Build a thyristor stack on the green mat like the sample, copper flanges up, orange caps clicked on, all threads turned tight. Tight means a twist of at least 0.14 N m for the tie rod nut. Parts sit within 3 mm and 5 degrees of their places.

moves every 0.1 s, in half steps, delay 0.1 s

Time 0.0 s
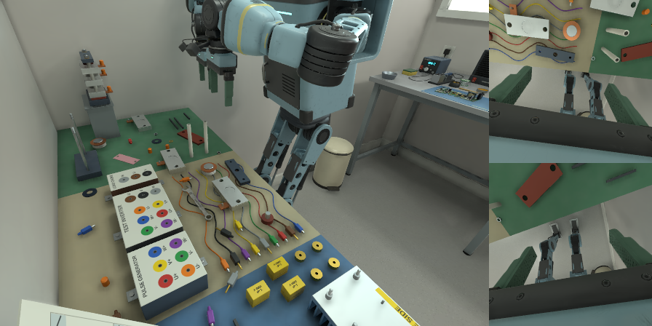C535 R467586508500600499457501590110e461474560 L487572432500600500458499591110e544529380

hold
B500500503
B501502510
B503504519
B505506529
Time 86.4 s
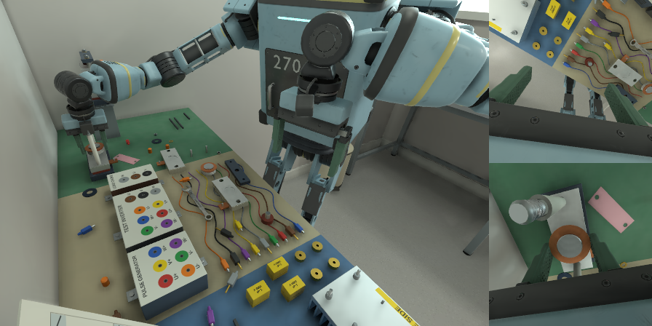C535 R384618423494600508586501551055e437565478 L533572350499600500422499563110e608529328

R500510500
R500508500
R500506500
hold
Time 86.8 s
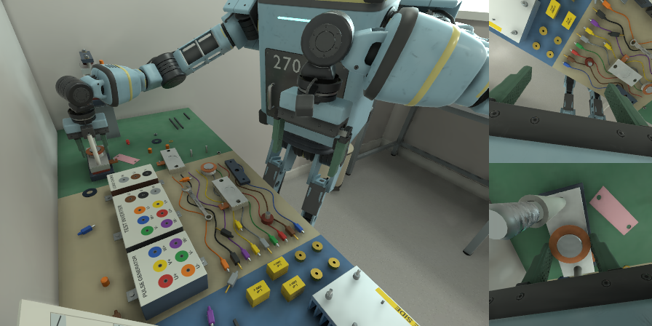C535 R384621423494600508586501551055e438566478 L533572350500600500422499563110e608529328

hold
R500502500498500500511
hold
R500502500500500500500
hold
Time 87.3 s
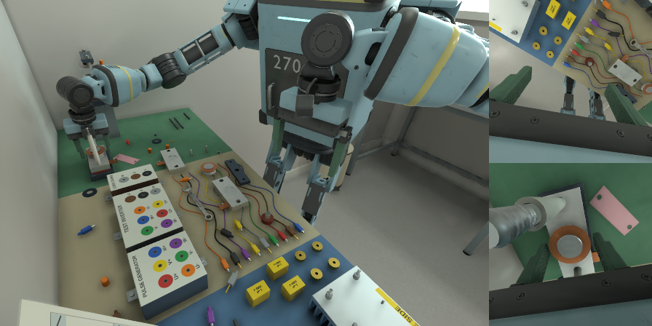C535 R384621423494600507586501551066e438566478 L533572350500600500422499563110e608529328

hold
hold
R500476500
R502454500500496500504
R505446495500482500500
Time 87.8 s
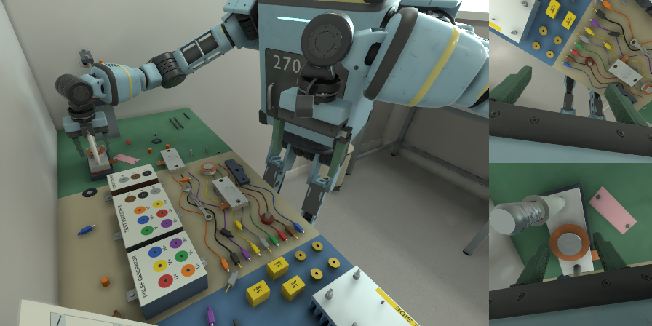C535 R384618423494600507586501552066e437566478 L533572350500600500422499563110e608529328

R510450490500470500500e489480512
R518456483498464500500
R527464477498464498500
R537480471500464498500
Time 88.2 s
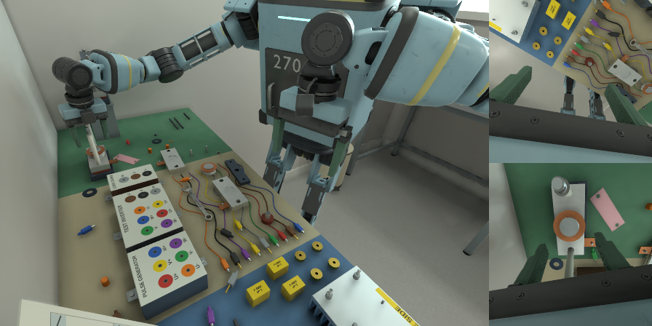C535 R387608421492600505572502570070e435562480 L533572350499600500422499563110e608529329

R538488465500464500500
R542496464500462498500
R542500466500464498500
R540504466498464498500
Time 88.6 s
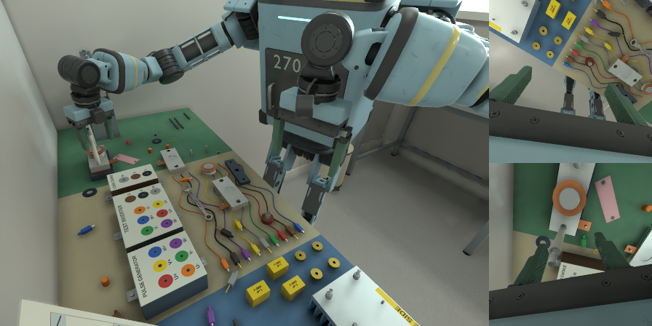C535 R396605413492600503550501587070e436563479 L533572350500600500422499563110e608529329

R540508466498464498500
R540510466500464498500
R542508466500464500500
R542508464498462500500
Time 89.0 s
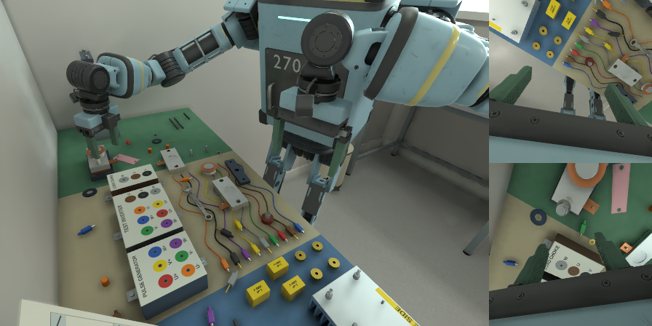C535 R405607406492600501524501597070e437565476 L533572350500600500422499563110e608529329

R542508466500462498500
R542508466500464498500
R540508466500464498500
R540508468500464498500
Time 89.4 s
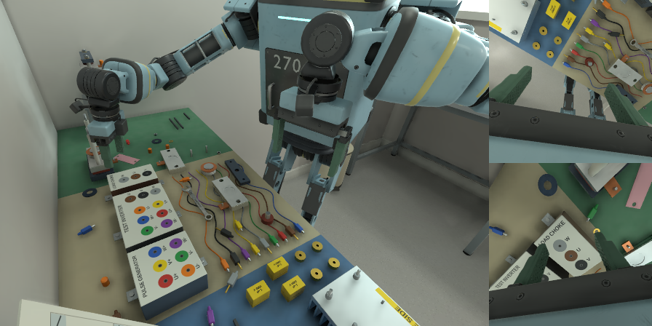C535 R414609398493600498496501600070e439566472 L533572350500600500422499563110e608529329

R542508466500464498500e504498482
R544508468500464500500
R545508471500464500500
R546510475500464498500
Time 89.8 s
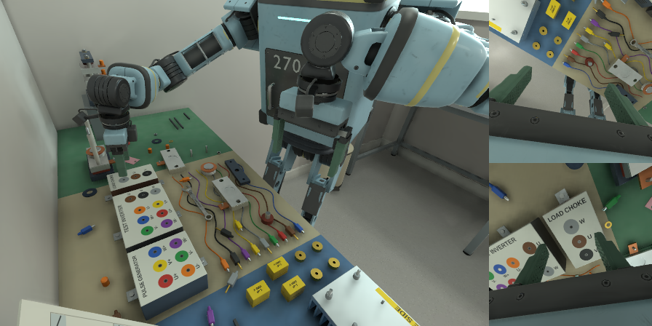C535 R423611391494600497468501595070e440566468 L533572350500600500422499563110e608529328

R547510479500464498500
R549510482500462498500
R550508484500464498500
R553508491500464498500
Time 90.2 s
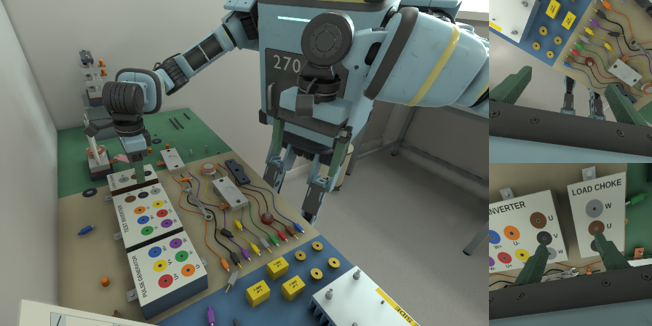C535 R434613386496600496443501582070e442568465 L533572350500600500422499563110e608529328

R554510495500464498500
R554510497500464500500
R553510501500464500500
R552508505502462498500
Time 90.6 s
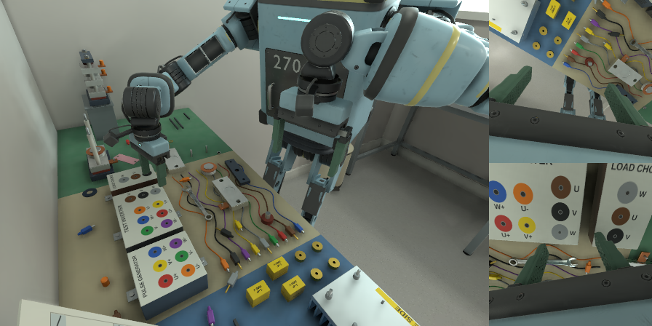C535 R446615385497600495423501563070e444570464 L533572350500600500422499563110e608529328

R552508507502462498500
R551508509500464500500
R553510511500464500500
R550508513502464498500
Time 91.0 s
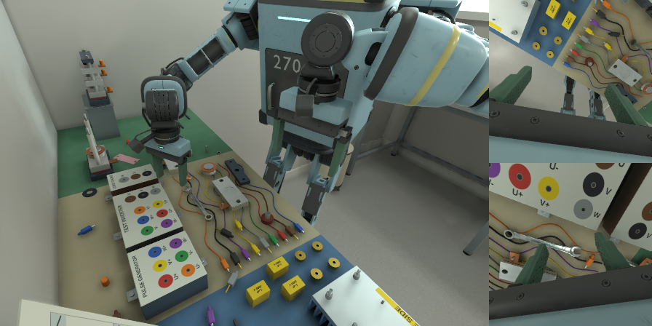C535 R457617387498600495408500539070e445572464 L533572350500600500422499563110e608529328

R551508511502464498500
R551508511502464500500
R553508511500464500500
R553508511500464498500e503500495
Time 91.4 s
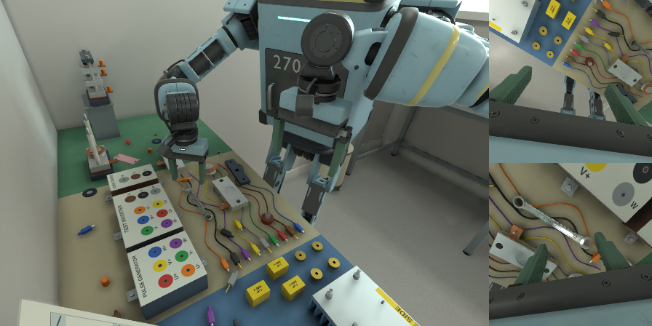C535 R469618389499600497401500512070e446573464 L533572350500600500422499563110e608529328

R551510511502464498500
R551508511502464500500
R553508511502464500500
R553508511502462500500
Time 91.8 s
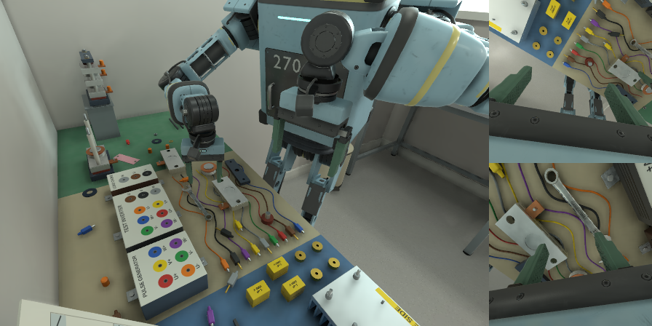C535 R480620392500600497401500484070e448574463 L533572350500600500422499563110e608529328

R551508511500464500500
R549508510500466500500
R547508510502468500500
R535506508502474500500
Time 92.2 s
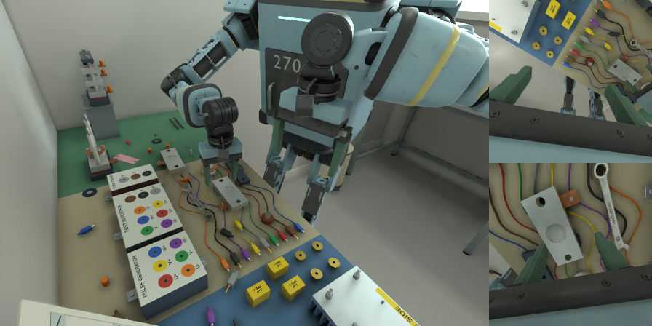C535 R491622394500600498409500459070e450575460 L533572350500600500422499563110e608529328

R525504505500482500500
R512502503500490500500
hold
hold
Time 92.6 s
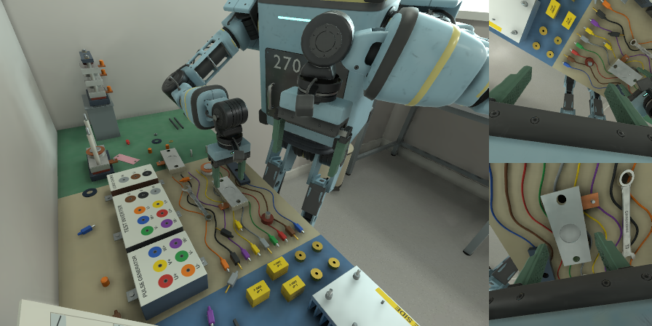C535 R496623395500600499415499448070e452576458 L533572350500600500422499563110e608529328

hold
hold
R500516500
R500534500
R502544500
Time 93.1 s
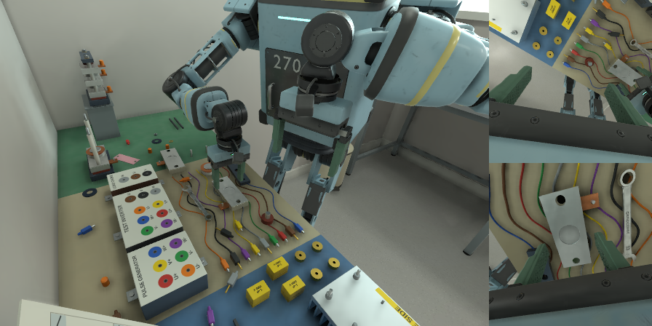C535 R496625395500600499415500448070e452576459 L533572350499600500422499563110e608529328

R502544500
R502536502
R498522500
R500510500
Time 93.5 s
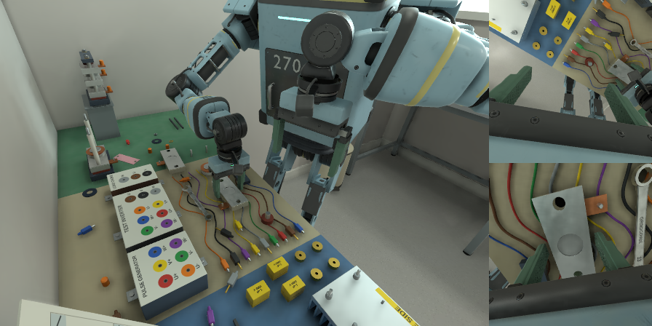C535 R496634395500600499415500448070e454579460 L533572350500600500422499563110e608529328

hold
hold
R500500500500500498460
R500500500500500498460
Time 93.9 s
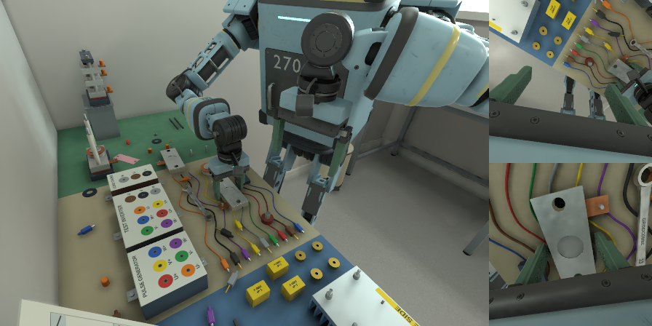C535 R496634395500600499415500448070e454579460 L533572350499600500422499563110e608529328

R498500500500500500460
R500500500500500500460
R500500500500500500490
R500500500500500500490
R500500500500500500490
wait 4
R496488501500506500500
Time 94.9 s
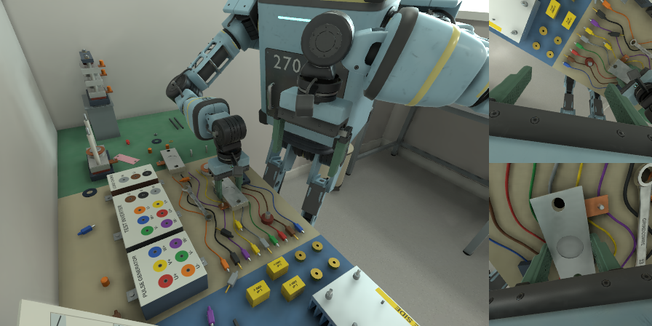C535 R496634395501600499415500448056e454579460 L533572350500600500422499563110e608529328

R491476502500512500500
R481468504500522500500
R470464508500532500500
R463468512500536500500
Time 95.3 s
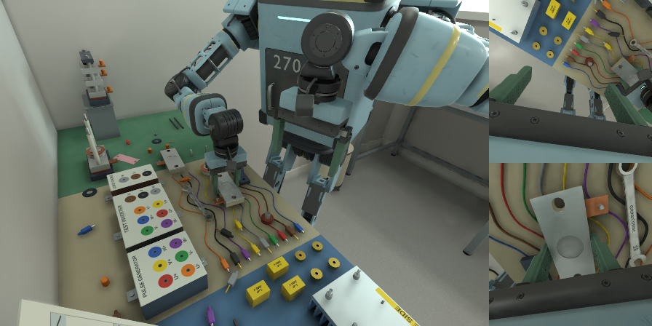C535 R493630396501600499409500459056e452579462 L533572350499600500422499563110e608529328

R460474514500538500500
R458478514500538500500
R458476514500538500500
R458478514500538500500e482488525
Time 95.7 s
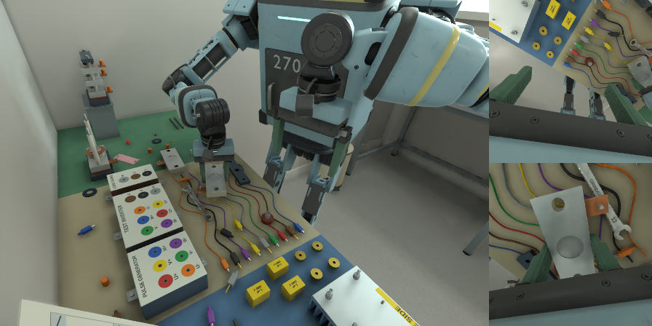C535 R484624399501600499401501487056e449577467 L533572350499600500422499563110e608529328

R456480513500538500500
R456480513500536500500
R456482515500536500500
R456480515500538500500
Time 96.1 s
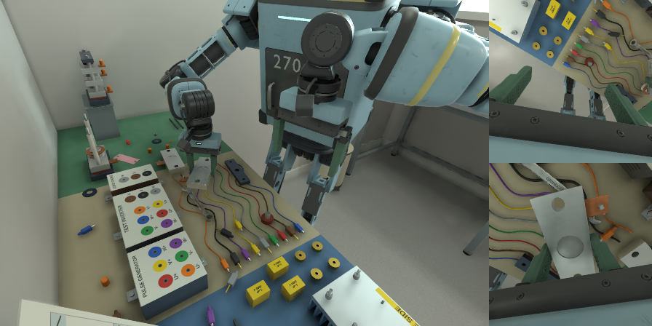C535 R474620402501600498401501516056e446575473 L533572350500600500422499563110e608529329

R456480513500538500500
R458480514500538500500
R456480513500538500500
R456480513500536502500
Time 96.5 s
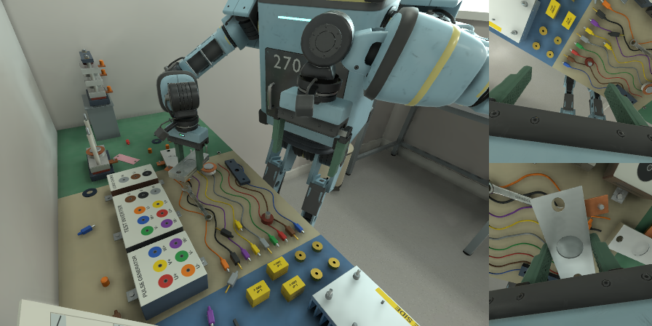C535 R465616405501600498410501544056e443574479 L533572350499600500422499563110e608529329

R456480515502538502500
R458480516500538500500
R456480513500538500500
R456482513500536500500e484482517
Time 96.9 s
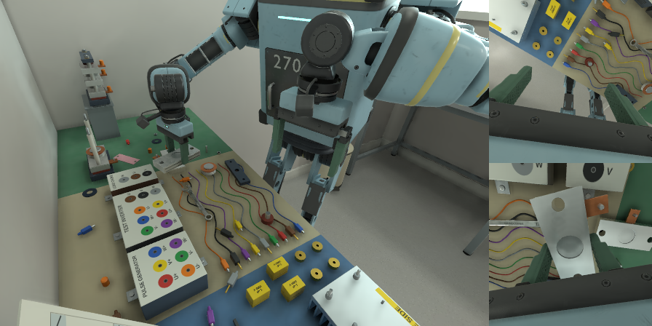C535 R455612408500600498427501568056e441572483 L533572350499600500422499563110e608529329

R456482513500536500500e477468520
R456480515500538500500e479470520
R456478515500538500500
R456482515500538500500
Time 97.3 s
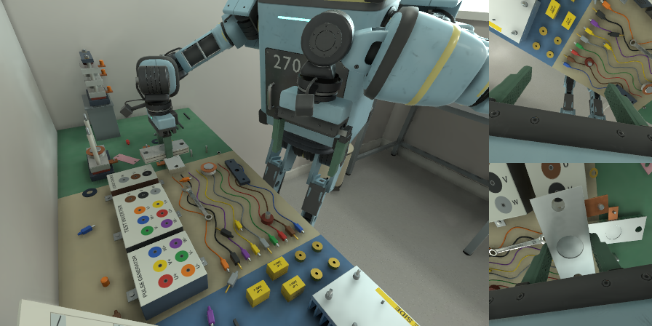C535 R445608411500600498449501586056e437567487 L533572350499600500422499563110e608529329

R456478513500538500500
R456478513500538500500
R456480513500536502500
R456480515500536502500
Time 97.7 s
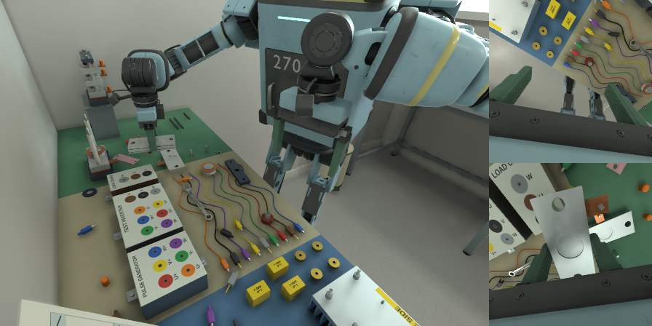C535 R436604415500600498476502597056e436565491 L533572350499600500422499563110e608529328

R456480515500538500500
R456480513500538500500e487474512
R458480514500538500500e485468513
R456480515500538500500e490476510
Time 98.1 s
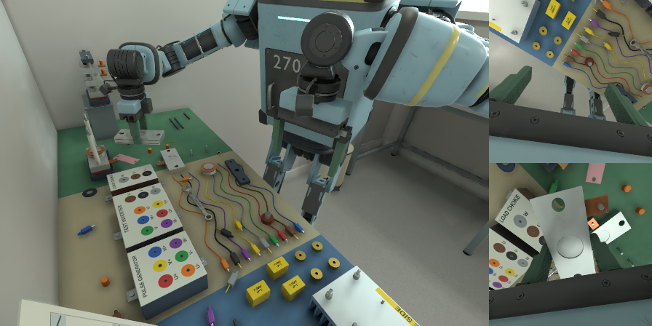C535 R426600418499600498504502600056e434562494 L533572350500600500422499563110e608529328

R458480514500538500500
R456480515500538502500
R456480513500536502500
R456480513500536500500
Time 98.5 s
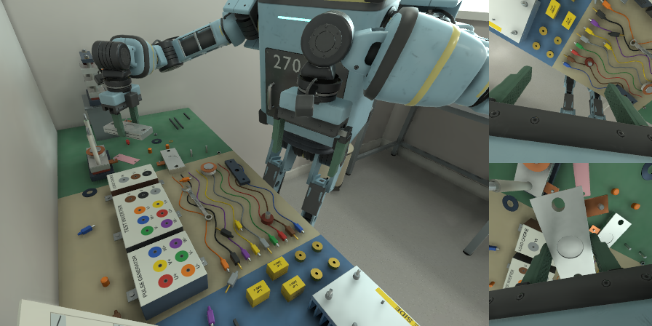C535 R416597421499600498533502594056e433558496 L533572350500600500422499563110e608529329

R456478515500538500500
R456478515502538500500
R458480514502538500500
R458480514500538500500e494484501
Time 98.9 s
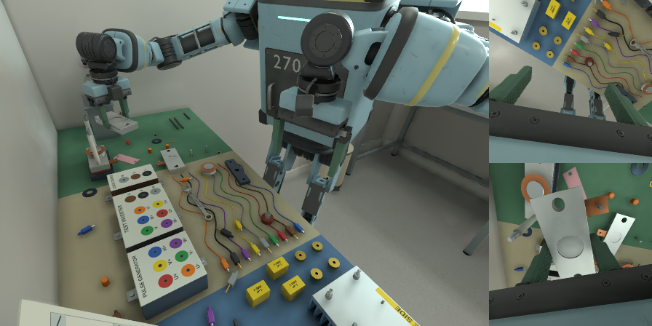C535 R407593424499600499559501581056e432556496 L533572350500600500422499563110e608529329

R456480515500538502500e489472506
R456480515500536502500e491474504
R461480512500534500500e495484497
R469484510500526500500
